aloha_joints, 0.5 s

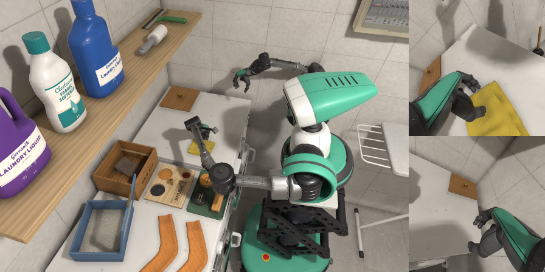R joints 115 98 -76 134 75 -94 59, 399 -379 195, 0 0 -100, 89 -46 0, 41, tips 15 19 124, 24 75 125, 6 75 126, -10 40 66, -21 39 60. L joints 91 11 -83 69 101 -64 -41, 531 -106 16, 0 5 -100, 6 100 5, 42, tips 15 -18 124, 24 -76 125, 6 -75 125, -10 -40 66, -21 -39 59. Torso joints 196. Base. Camera 243 861 1043, 20 -69 -70, -96 -28 0
[1.588, 0.194, -1.449, 1.210, 1.761, -1.124, -0.713, 0.44, 0.015, -0.018, 0.124, 0.024, -0.076, 0.125, 0.006, -0.075, 0.125, -0.010, -0.040, 0.066, -0.021, -0.039, 0.059, 2.002, 1.715, -1.325, 2.346, 1.311, -1.639, 1.038, 0.43, 0.015, 0.019, 0.124, 0.024, 0.075, 0.125, 0.006, 0.075, 0.126, -0.010, 0.040, 0.066, -0.021, 0.039, 0.060, 0.196, 0.000, 0.000, 0.000]

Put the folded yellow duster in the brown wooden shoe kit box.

[1.582, 0.191, -1.450, 1.204, 1.759, -1.121, -0.719, 0.35, 0.015, -0.023, 0.124, 0.024, -0.071, 0.125, 0.006, -0.071, 0.125, -0.010, -0.040, 0.066, -0.021, -0.039, 0.059, 2.002, 1.714, -1.326, 2.345, 1.311, -1.639, 1.038, 0.43, 0.015, 0.019, 0.124, 0.024, 0.076, 0.125, 0.006, 0.075, 0.126, -0.010, 0.040, 0.066, -0.021, 0.039, 0.060, 0.196, 0.000, 0.000, 0.000]
